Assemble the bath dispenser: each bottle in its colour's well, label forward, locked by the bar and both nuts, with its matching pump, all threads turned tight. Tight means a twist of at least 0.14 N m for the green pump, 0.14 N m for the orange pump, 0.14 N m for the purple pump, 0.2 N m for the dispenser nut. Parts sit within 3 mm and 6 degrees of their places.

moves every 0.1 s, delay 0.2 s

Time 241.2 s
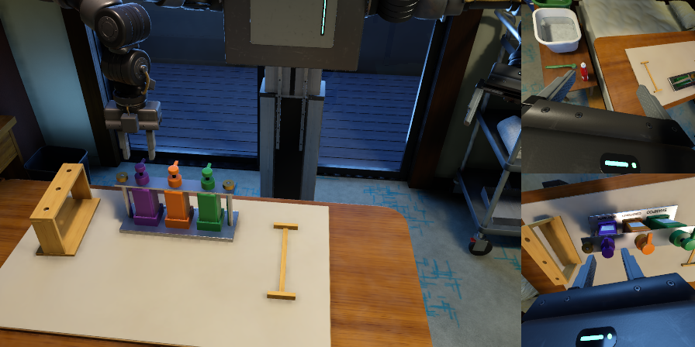C538 R434651463497600493600504509060e390561501 L616620436458564436415497553110e682584530

R503479511493473505500
R502484508495478504500
R502489506497485503500
R501494503498491502500
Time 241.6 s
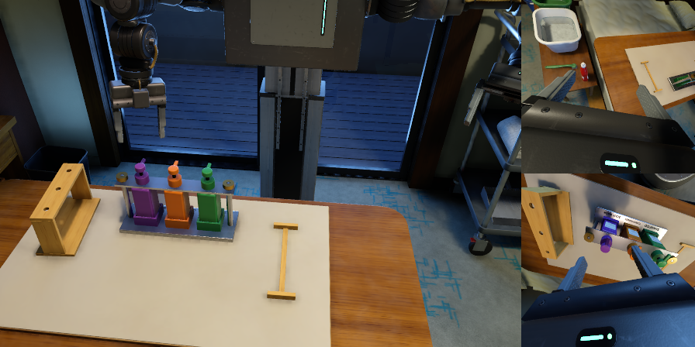C538 R435643467495598482589512543080e388555507 L616620436458564436415497553110e682584530

hold
hold
hold
R500500501
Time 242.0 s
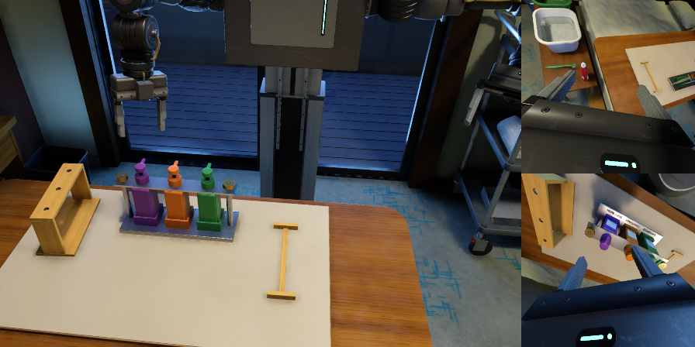C538 R435641468495598479585515550080e387555508 L616620436458564436415497553110e682584530

hold
hold
hold
hold
